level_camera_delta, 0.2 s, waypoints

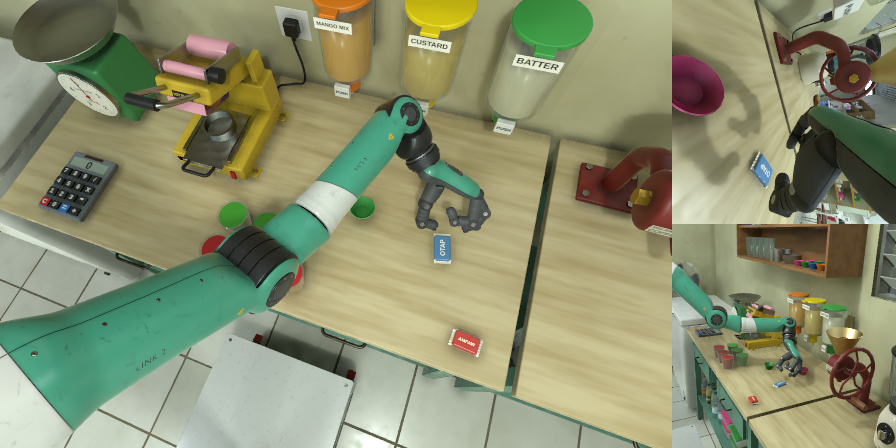R 171 767 303, -7 77 -64, 99 0 -10, 28, tips 24 24 133, 25 92 135, 8 54 93. Camera 827, -8 92 39, 100 9 0

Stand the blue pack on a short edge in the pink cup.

R493530491500498500501t500500500i500500500m500500500
